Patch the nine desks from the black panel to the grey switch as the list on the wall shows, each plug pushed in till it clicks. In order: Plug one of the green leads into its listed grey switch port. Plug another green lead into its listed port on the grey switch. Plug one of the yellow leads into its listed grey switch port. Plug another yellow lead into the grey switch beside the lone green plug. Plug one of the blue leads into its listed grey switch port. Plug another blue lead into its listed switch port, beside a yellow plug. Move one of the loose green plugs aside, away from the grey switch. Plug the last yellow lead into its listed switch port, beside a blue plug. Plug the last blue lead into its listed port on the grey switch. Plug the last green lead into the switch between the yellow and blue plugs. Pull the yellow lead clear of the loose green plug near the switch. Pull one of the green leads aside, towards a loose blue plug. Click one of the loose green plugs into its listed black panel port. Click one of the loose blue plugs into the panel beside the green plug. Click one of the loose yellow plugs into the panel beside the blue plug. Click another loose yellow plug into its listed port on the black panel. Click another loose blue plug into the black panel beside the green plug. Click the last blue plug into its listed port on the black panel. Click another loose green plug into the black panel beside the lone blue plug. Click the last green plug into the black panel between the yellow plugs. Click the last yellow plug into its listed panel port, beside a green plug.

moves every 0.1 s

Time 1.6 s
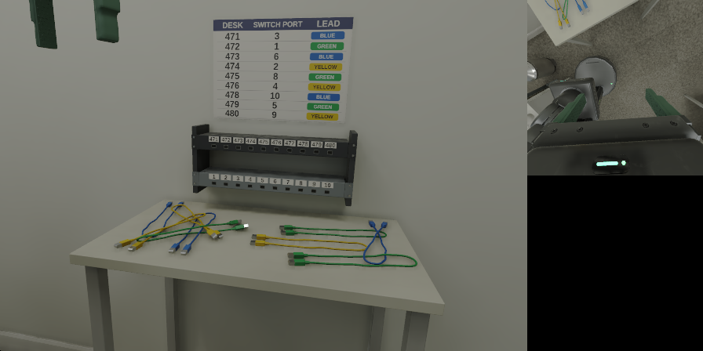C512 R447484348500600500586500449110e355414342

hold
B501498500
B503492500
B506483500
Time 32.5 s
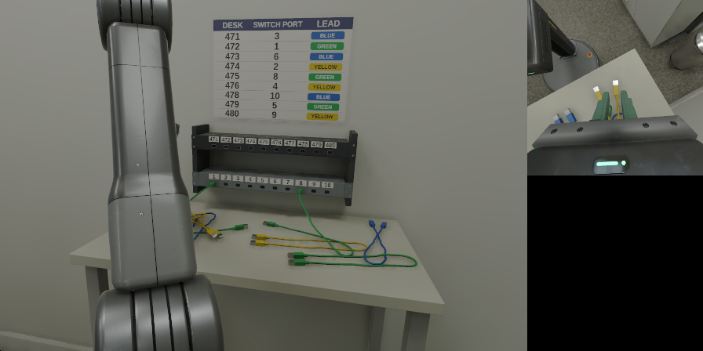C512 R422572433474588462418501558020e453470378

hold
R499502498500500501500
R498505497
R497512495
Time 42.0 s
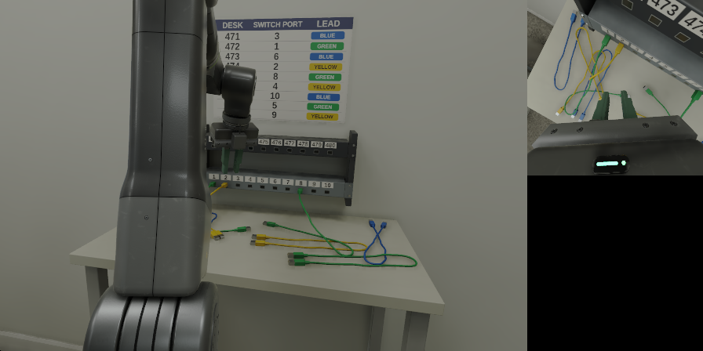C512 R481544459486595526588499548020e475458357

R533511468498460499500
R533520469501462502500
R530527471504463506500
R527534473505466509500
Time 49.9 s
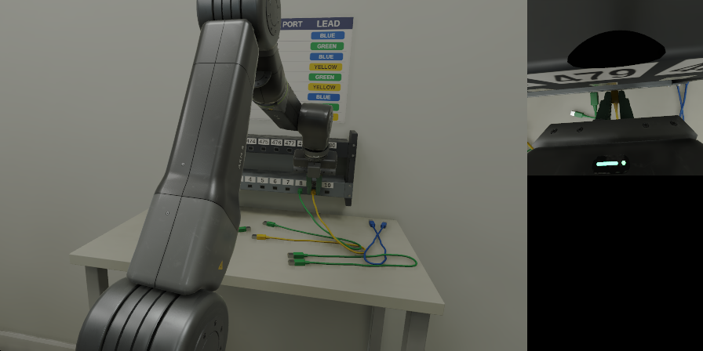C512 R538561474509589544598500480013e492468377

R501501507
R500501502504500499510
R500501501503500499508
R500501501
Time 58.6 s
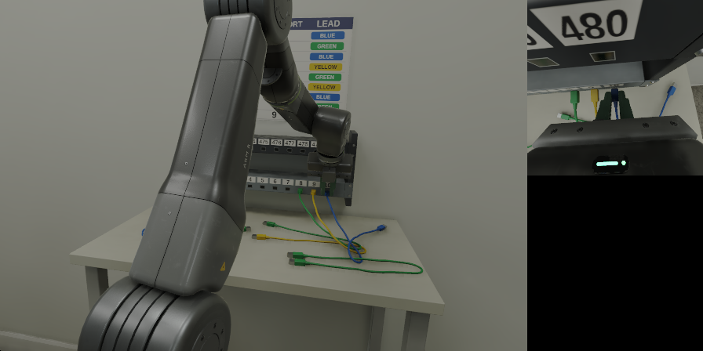C512 R547560471510584553598500481012e495466373

R502499511
R502499510
R502499510
hold
hold
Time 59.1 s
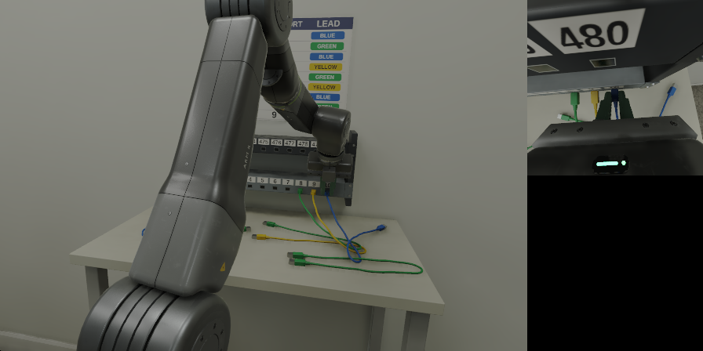C512 R547560472510585552598500481012e496467374

R501499505
R500499501503500499510
R500499500502500499508
hold
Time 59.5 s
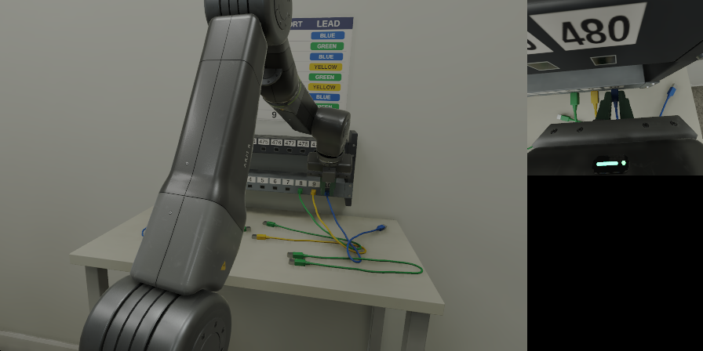C512 R547560472511584553598500481021e495466373

hold
hold
hold
hold
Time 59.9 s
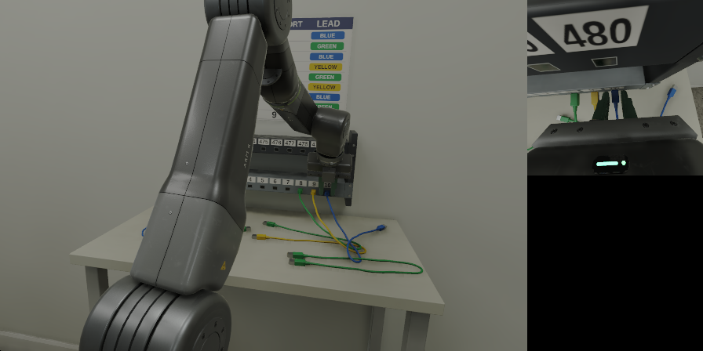C512 R547560472511584554598500481020e495466373

hold
hold
R499497497
R498493495
R498488490500498500500
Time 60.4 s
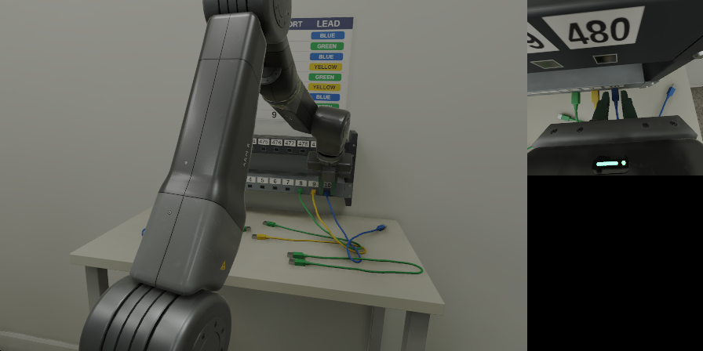C512 R547559471511584554598500481020e495466372

R496485485500494500500
R492483479500488500500
R488483474500481500500
R482487473499473500500
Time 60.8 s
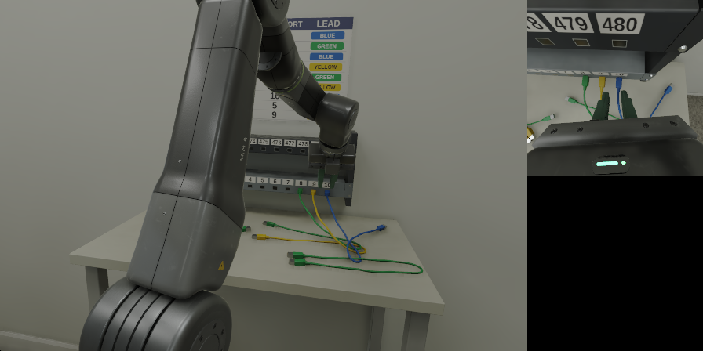C512 R544552463501584555600499499020e493462363

R474492475498466500500
R466497480498463500500
R461501484499462500500
R459503486499462500500
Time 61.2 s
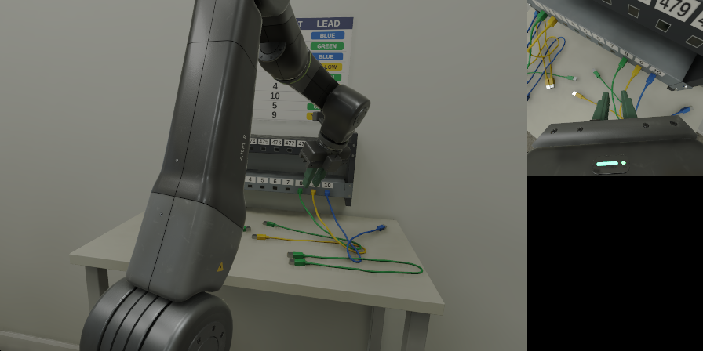C512 R530550454474585546587499550020e493461360

R458503486499462499500
R458503485499462499500
R459503485499462499500
R460503485499462499500
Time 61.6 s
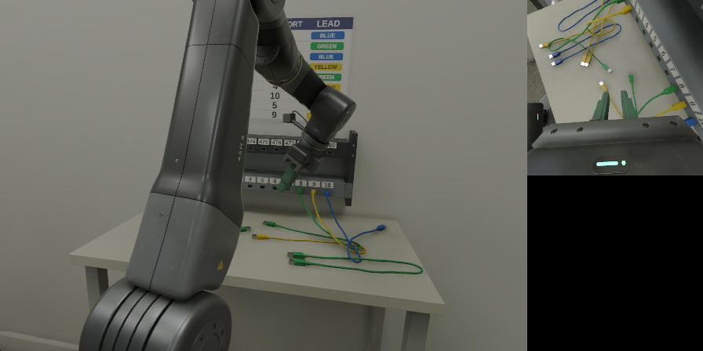C512 R512552448455586524545499589020e492461363

R461503484499463499500
R462502484499463499500
R462501484499463499500
R463501485500463500500
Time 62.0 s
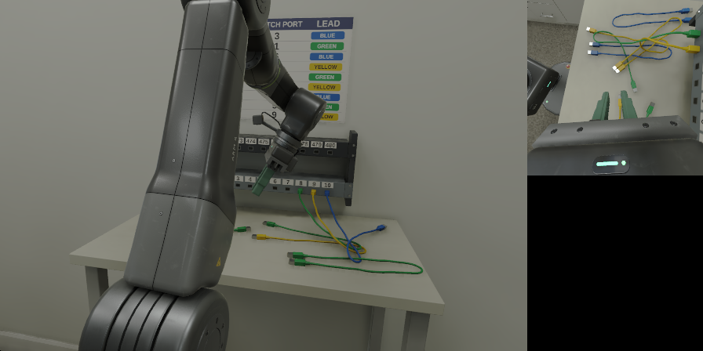C512 R495553442451587495489500599020e487463368

R464502485500463500500
R465505485500462499500
R465509485501462499500
R466514485501463499500
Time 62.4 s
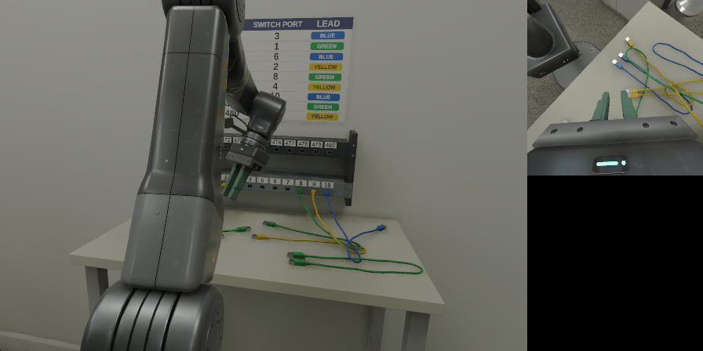C512 R479556436463588469436500577020e479464372

R467517486501464499500
R469520488500466500500
R472523489500469500500
R477523491501475500500
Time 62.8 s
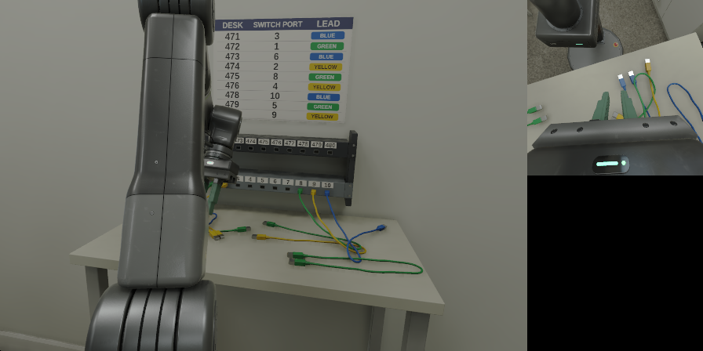C512 R465565431484588455406500535020e469466376

R482519493501482500500
R489514496501489500500
R494509497501494500500
R498504498
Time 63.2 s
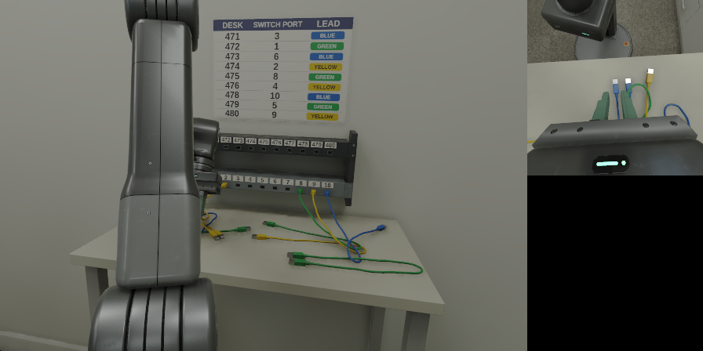C512 R459572429493588454401500515020e464468378

hold
hold
R500503497500500500500
R500508494
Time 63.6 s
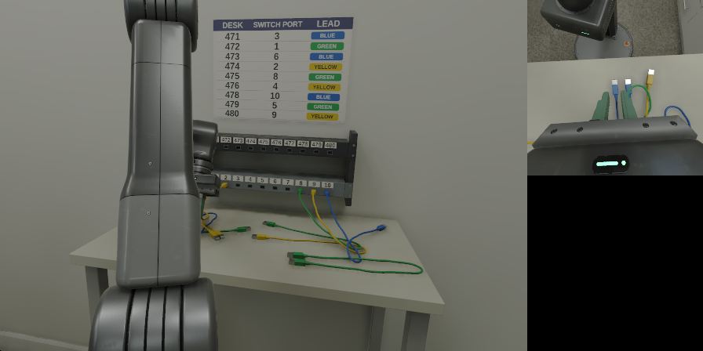C512 R459573428493588454401500515020e463468379

R499513492500499500500
R499517491
R499518494
R500515496
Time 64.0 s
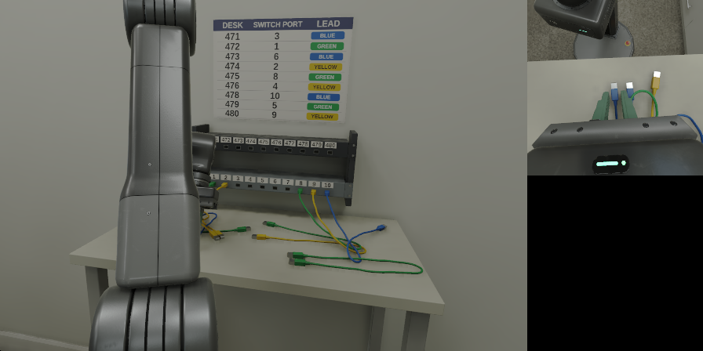C512 R458581425494588454401501514020e462469381

R501511498
R501507499
hold
hold
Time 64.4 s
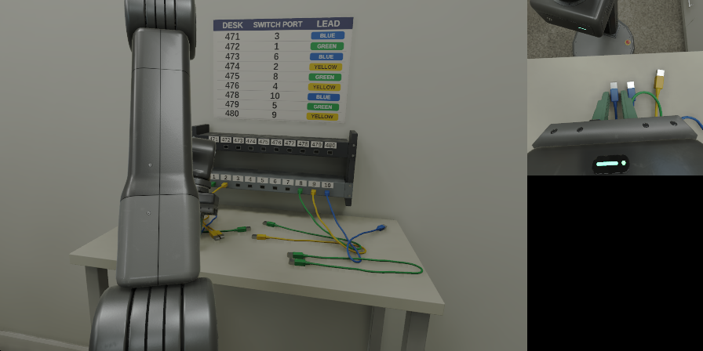C512 R458583425494588454401500514020e462470382

R500499499500499500480
hold
hold
hold
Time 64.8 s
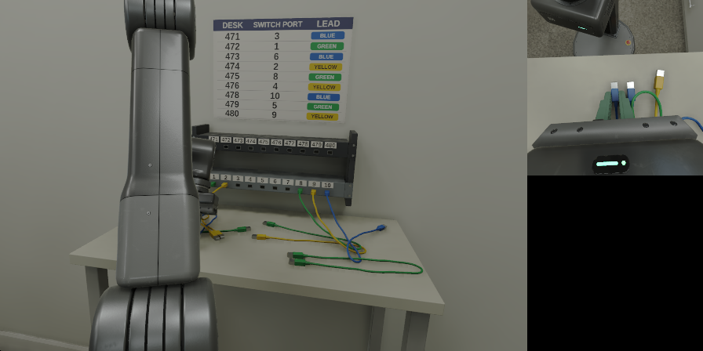C512 R458583425494588453401501513013e462471382

hold
hold
hold
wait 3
R502499498
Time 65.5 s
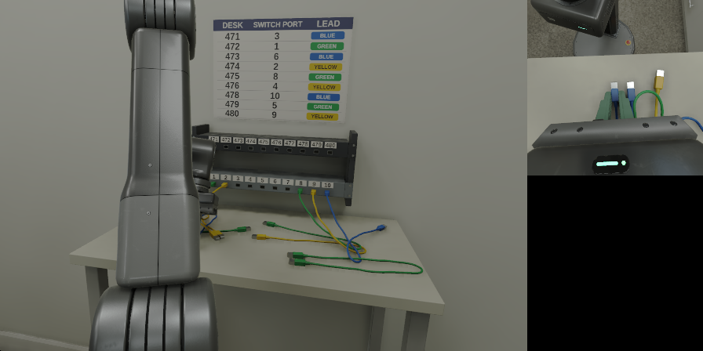C512 R458583425494588453401501513012e462470382

hold
hold
hold
R500495499500502501500
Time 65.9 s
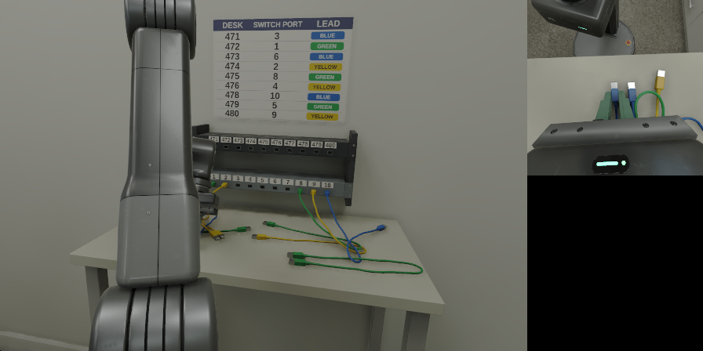C512 R459583425494588453401500514012e462470382

R500489499501505500500
R501479496503510499500
R500470493506515499500
R501462489511522497500
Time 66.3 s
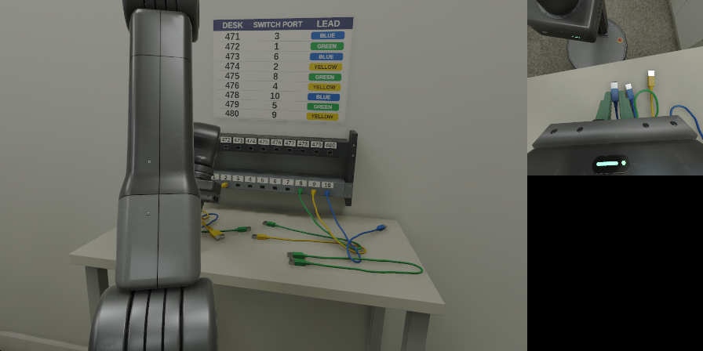C512 R459573424487591462405500532012e465465374

R503457485515527494500
R505455481517530490500
R507456481516532488500
R508463488512534489500
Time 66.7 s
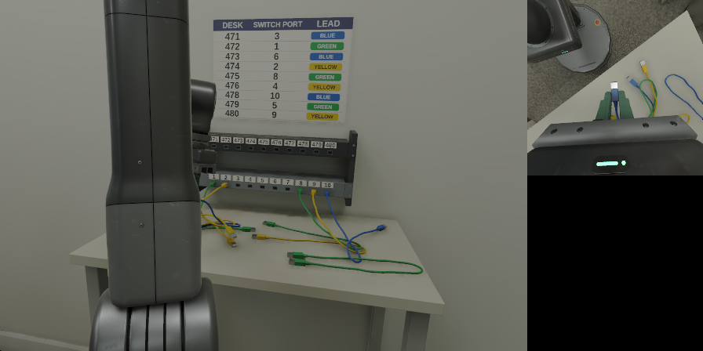C512 R461554416491599491430500572012e471455342

R508471497507535492500
R508483509502536496500
R508494519499538501500
R508502527498539506500
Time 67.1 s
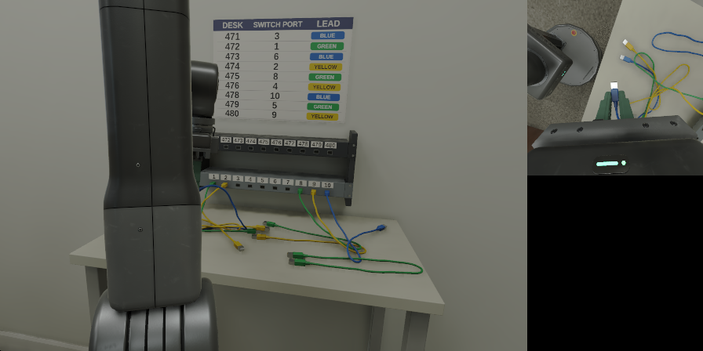C512 R464548421491600498480500598013e473454336

R508505531499538508500
R508505533501538508500
R508505533502539508500
R508505533503539508500
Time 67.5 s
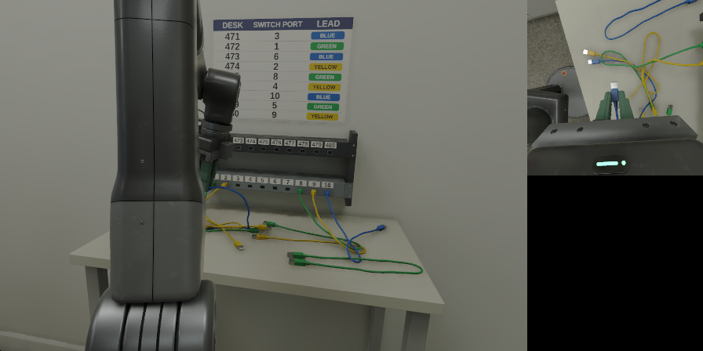C512 R468550436480598508538500592013e473455345

R509505534505539508500
R510504534506539507500
R510504534507538506500
R511505535508538505500
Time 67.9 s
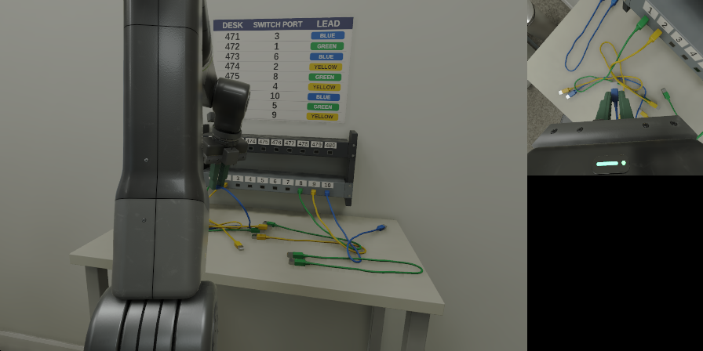C512 R472553452481594529583500555013e473456351

R512505534508539504500
R513505533508537503500
R512505533508534502500
R511507531507529500500
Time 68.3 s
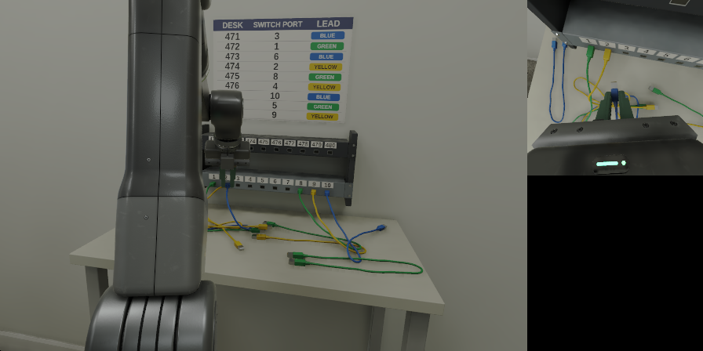C512 R478555467498589545600501504013e472458358

R509509529505522499500
R507510525503515499500
R505510521501510500500
R504507515501505500500
